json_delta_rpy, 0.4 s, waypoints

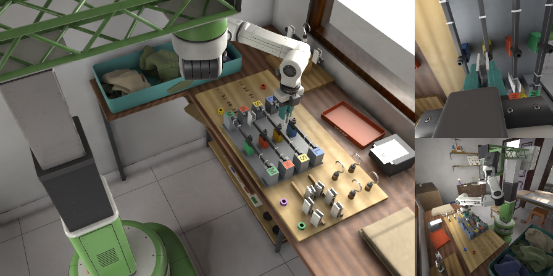R 671 22 171, 0 0 -100, -100 -3 0, 18. Base. Camera -27 -802 1223, 28 60 -75, 90 -44 -2

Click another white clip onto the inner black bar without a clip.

{"arm": {"position": {"x": -9.9, "y": 106.9, "z": -20.7}, "rotation": {"roll": 0.3, "pitch": 0.0, "yaw": -1.7}, "grip": 0.00}, "base": {"forward": 0.1, "left": -0.1, "turn_left": 0.0}}
